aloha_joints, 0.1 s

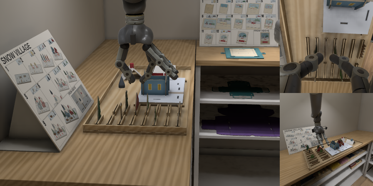R joints -46 53 -49 93 -116 -67 3, 636 123 126, -1 -1 -100, -100 6 1, 13, tips 0 -19 176, 30 121 160, 0 17 178, -30 123 158. Torso joints 798. Base. Camera 524 1552 531, 7 -95 -31, -100 -7 -2
[-0.796, 0.918, -0.854, 1.626, -2.030, -1.166, 0.052, 0.09, 0.000, -0.019, 0.176, 0.030, 0.121, 0.160, 0.000, 0.017, 0.178, -0.030, 0.123, 0.158, 0.798, 0.000, 0.000, 0.000]

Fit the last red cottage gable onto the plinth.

[-0.804, 0.938, -0.836, 1.623, -2.012, -1.132, 0.045, 0.09, 0.000, -0.019, 0.176, 0.030, 0.124, 0.157, 0.000, 0.017, 0.177, -0.030, 0.125, 0.157, 0.798, 0.000, 0.000, 0.000]
